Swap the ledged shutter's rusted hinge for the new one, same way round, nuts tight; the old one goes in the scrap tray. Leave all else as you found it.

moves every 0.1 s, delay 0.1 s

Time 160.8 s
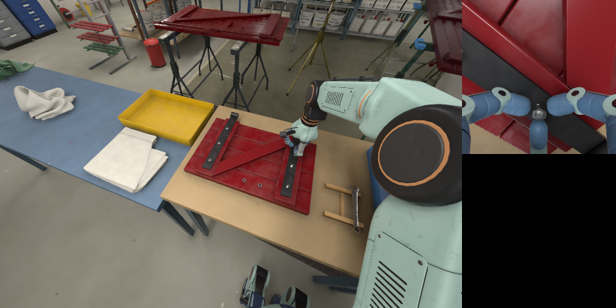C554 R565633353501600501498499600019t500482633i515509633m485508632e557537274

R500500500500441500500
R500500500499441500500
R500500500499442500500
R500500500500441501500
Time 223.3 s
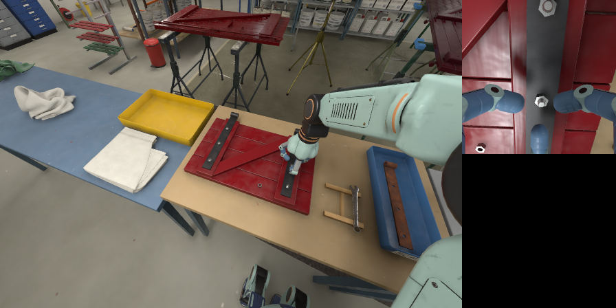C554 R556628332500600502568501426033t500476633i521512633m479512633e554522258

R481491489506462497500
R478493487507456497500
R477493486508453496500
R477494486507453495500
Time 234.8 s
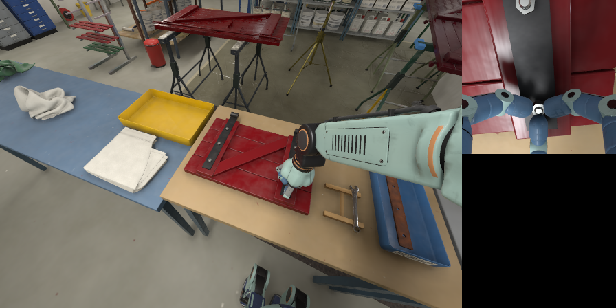C554 R549633310500600501560500420013t500483632i513507632m489506632e551514245

R500500501499443501500t500500499
R500499501499441501500t500501500
R501500500500441500500m498502500
R501500500501442500500i500501500m498502500
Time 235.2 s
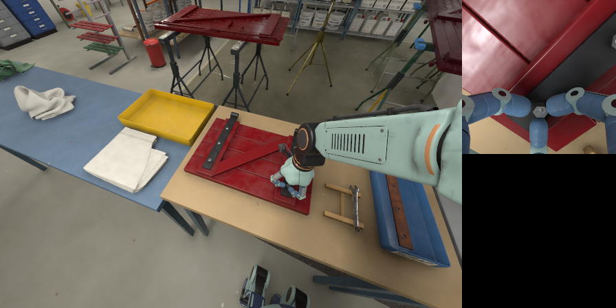C554 R549633311500600500600500496017t500483632i515508632m487507632e551515245

R500500500500441501500
R500500500500442501500t500499500
R500500501500442500500
R500500500500441500500
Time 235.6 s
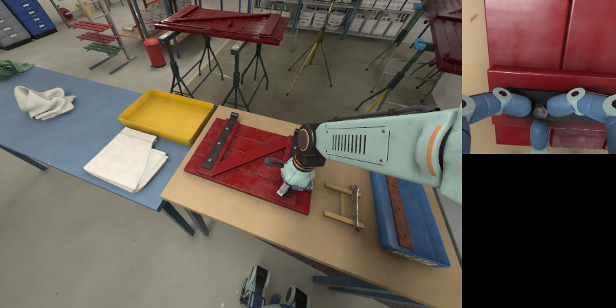C554 R549633311500600501566499575019t500482632i515509632m485509632e551514245

R500500500500442500500
R500500500500440501500
R500500500499440500500
R500501500500441500500
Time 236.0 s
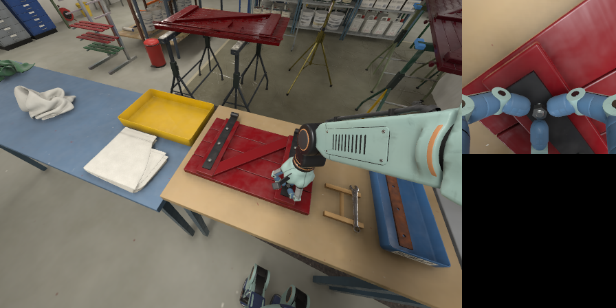C554 R549633311500600501482499598019t500482632i515509632m485509632e551514245

R500501501500442501500
R501500500500442500500
R500500500500442500500
R500500500500441500500
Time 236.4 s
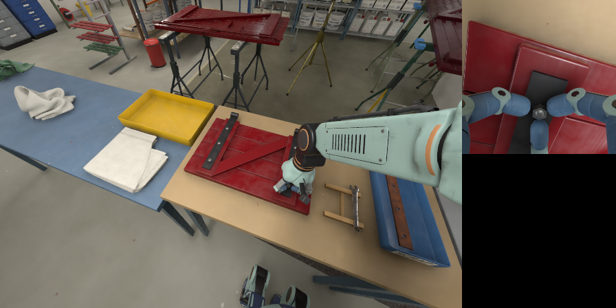C554 R549633311500600501412500547019t500482632i515509632m485509632e551515245

R500500500500441500500
R500500500500440500500
R500500500500441500500
R500500501500445501500
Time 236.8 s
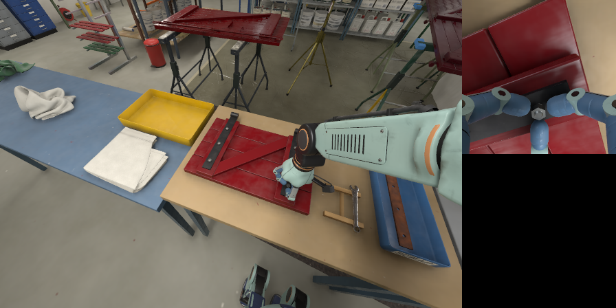C554 R549633311501600500413501450019t500482632i515509632m485509632e551515245

R500500500500467501500
R500500500500488500500
hold
hold
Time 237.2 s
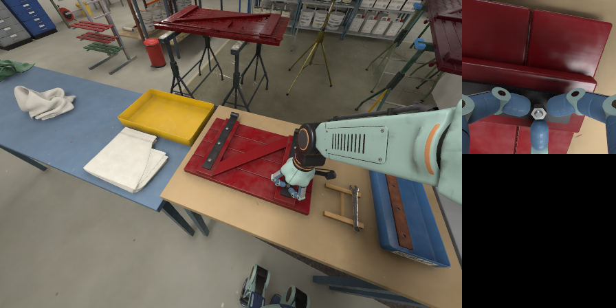C554 R549633311500600500432500427019t500482632i515509632m485509632e551515246

R500500500500501500500t500505500i496497500m503498500
R500500500500504500500
R500500500500516500500t500505500i496497500m503498500
R500500500500529500500t500504500i496498500m504498500
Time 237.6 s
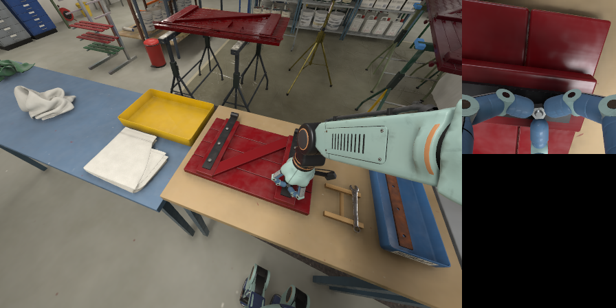C554 R549633311500600500424500435011t500486632i512506633m488507632e551515246

R500500500500541500500t500499500i500501500m504498500
R500500500500550499500t500500499i497499498m501499499
R500501500500554499500t500504497i493496495m504497496
R500501500500554500500t500507495i489494492m508494493
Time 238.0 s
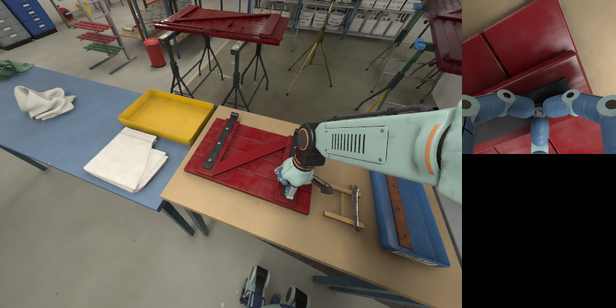C554 R549633311501600501400501499009t500487632i511506632m489507632e551515246

R500500500500555500500t500507496m509494493
R500500500500554500500
R500500500500555500500
R501500500500554500500i492493493m510496493
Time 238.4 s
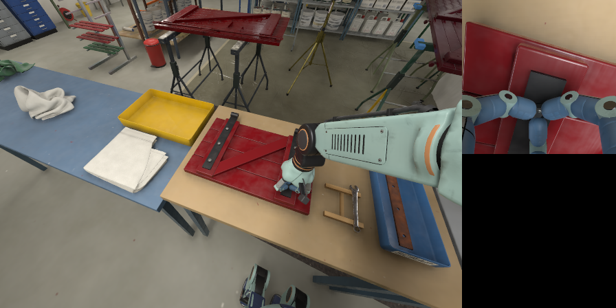C554 R549633311500600501432500573008t500488631i509506632m489506632e551515245

R501500500500555500500
R500500500500554500500
R500500500500555500500
R500501500500554500500
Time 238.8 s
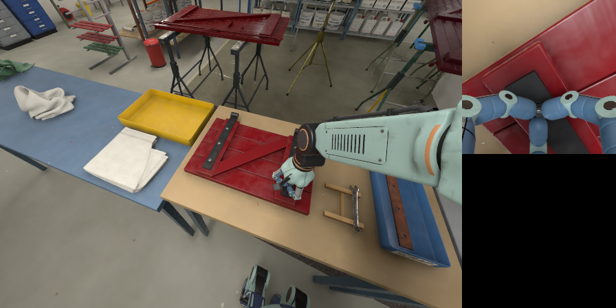C554 R549633311500600501499499600008t500488631i510506632m489506632e551515245

R500501500500555500500
R500500499500554500500
R500501499499555500500
R500501499499554500500
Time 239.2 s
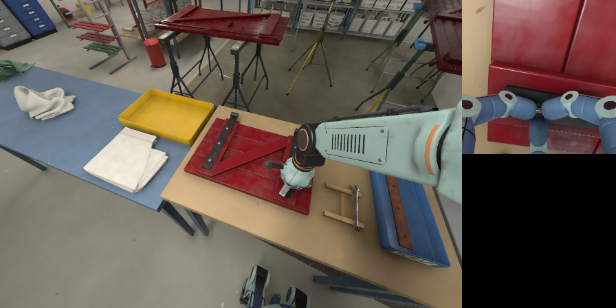C554 R549633311500600500580500560008t500488631i510506632m489506632e551515246

R500501499500554499500
R500501499500554499500
R500501499500554500500
R500501499500555500500
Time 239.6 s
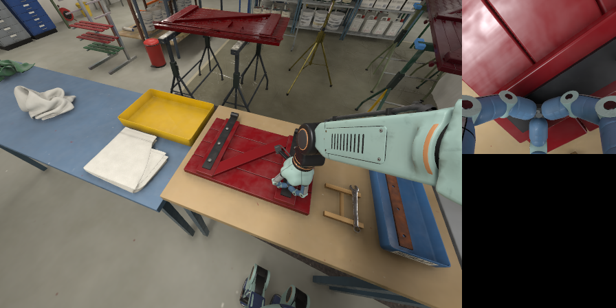C554 R549633311500600500598500482008t500488631i510506632m489506632e551515246

R499501499500554499500
R499501499500554499500i492492493m511497492
R499501499500554500500
R499501499500551500500
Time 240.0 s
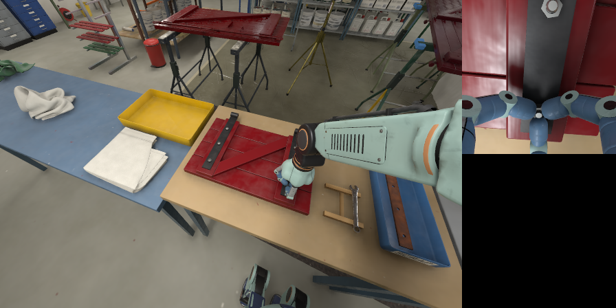C554 R549633311500600501561500421008t500488631i510506632m489506632e551515246

R499501499500531500500
R499501500500510500500
hold
hold
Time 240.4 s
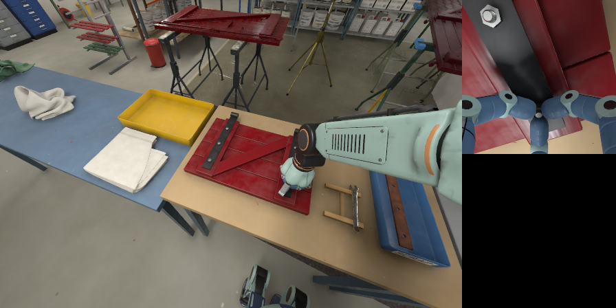C554 R549633311500600501527501404008t500488632i510506632m490506631e551515246

R499501500500498500500t500504497i494494495m507497495
R499501500500495500500t500501499i498498498m503499498
R499501500500483500500t500499500i501500500m499501500
R499501500500468500500t500497500i503502500m497502500
R500500500500455500500t500496500i503502500m496502500
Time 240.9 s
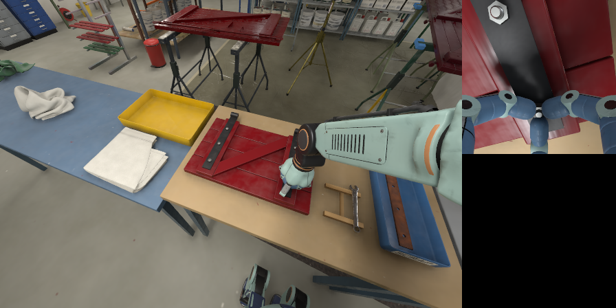C554 R549633311500600501538501408009t500488631i511506632m490506631e551515246

R500500500500446500500
R500500500500442500500
R500500500500441500500t500499501i502501500m499501501
R500500500500440501500t500499501
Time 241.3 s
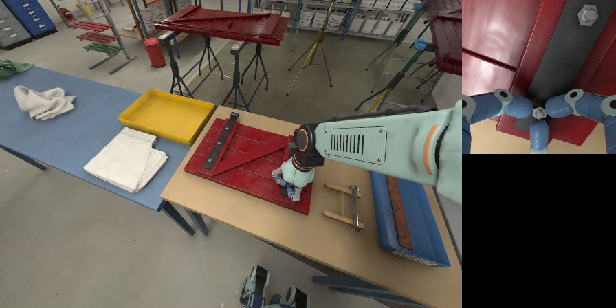C554 R549633311501600501596500471016t500484631i514508632m486508631e551515246

R500500500500441501500t500499501m499500501
R501500500500441500500m499500501
R500500500500441500500
R500500500500440500500
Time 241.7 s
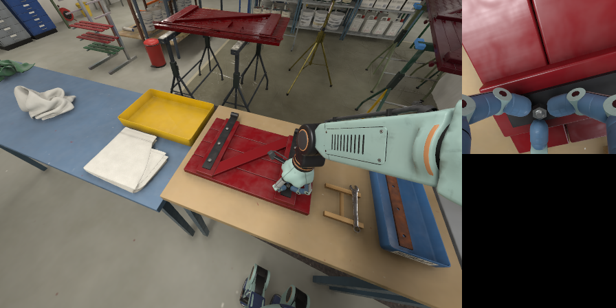C554 R549633311500600501582499557019t500483632i515509632m485508632e551515246

R500500500500442500500
R500500500500442501500
R500500500499441501500
R500500500500441500500
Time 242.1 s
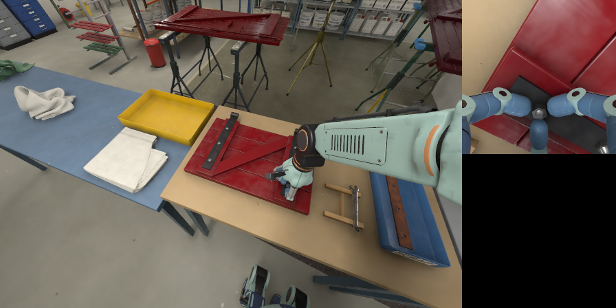C554 R549633311500600501507499600019t500483632i515509632m485509632e551515246

R500500500500441500500
R500500500500441500500
R500500500500441500500
R500500500500442500500
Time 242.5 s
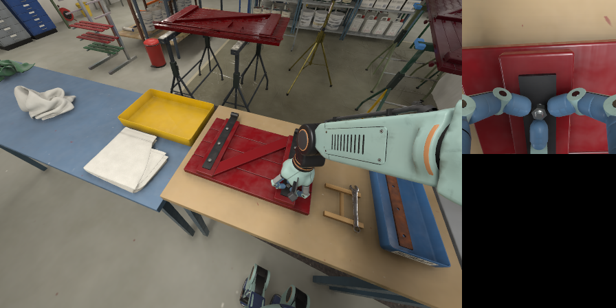C554 R549633311500600501434500575019t500483632i515509632m485509632e551515246

R500500500500442500500
R500500500500442500500
R500500500500440501500
R500500500500442501500
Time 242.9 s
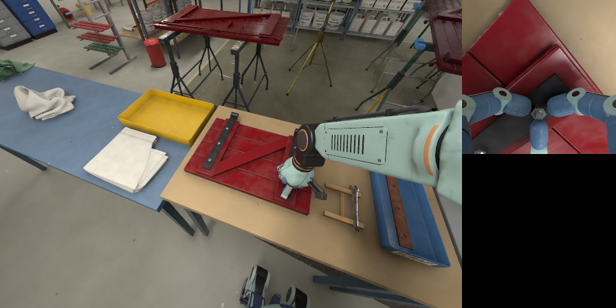C554 R549633311500600501401500484019t500483632i515509632m485509632e551515246

R501500500500445500500
R500500500500465500500
hold
hold
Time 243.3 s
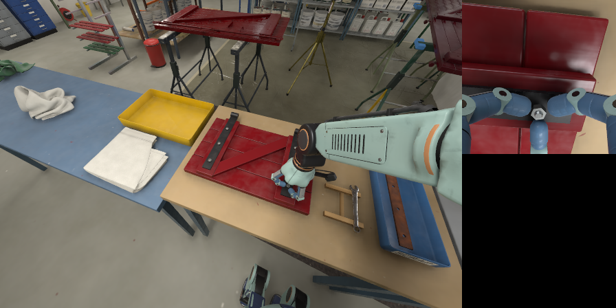C554 R549633311500600500429500429019t500483632i515509632m485509632e551515246

hold
R500500500500501500500t500505500i496497500m504498500
R500500500500504500500
R500500500500517500500t500505500m504498500
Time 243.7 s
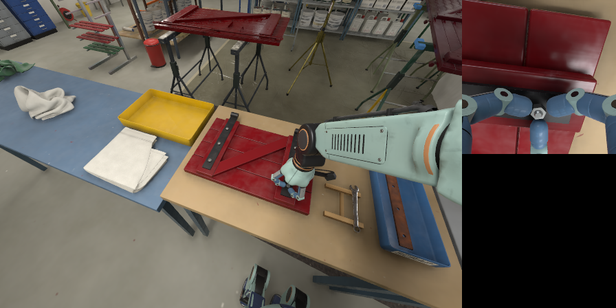C554 R549633311500600500429500429015t500485633i514508632m487508633e551515246

R500500500500531499500t500499500i496498500m504497500
R500500499500545499500t500500499i499500500m500499500
R500501499500555500500t500503498i496498497m504497497
R501501500500558500500t500507496i493496494m508495493
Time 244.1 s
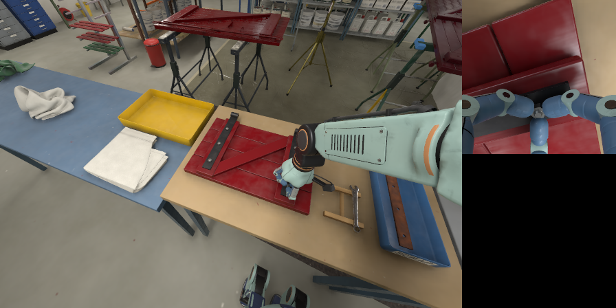C554 R549633311500600501403501476011t500486633i511506633m488507633e551515246

R501500500500559500500t500509495i491495493m511494491
R500500500500558500500t500507496
R500500500500559500500
R500500500500558500500i492494493m511494492
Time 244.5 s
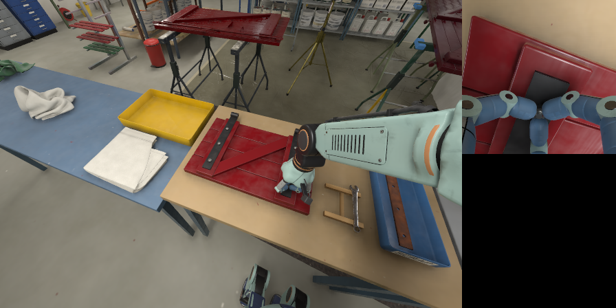C554 R549633311500600501421500561008t500488632i510507632m489506632e551515246

R500500500500558500500
R500500500500560500500
R500500500499559500500
R500500500499559500500
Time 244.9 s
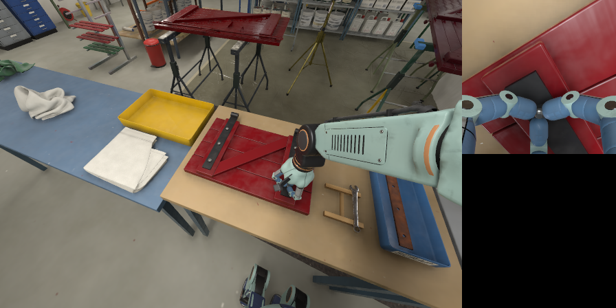C554 R549633311500600501498499600008t500488632i510507631m489506632e551515246

R500500500500559499500
R500500499500558499500
R500500499500559500500
R500500499500559500500
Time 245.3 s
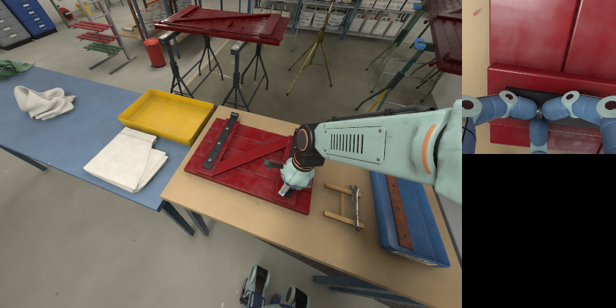C554 R549633311500600500577500564008t500489632i510507631m489506632e551515246

R500500499500559499500
R500500499500558499500i492493493
R500500499500559499500
R500500499500559500500
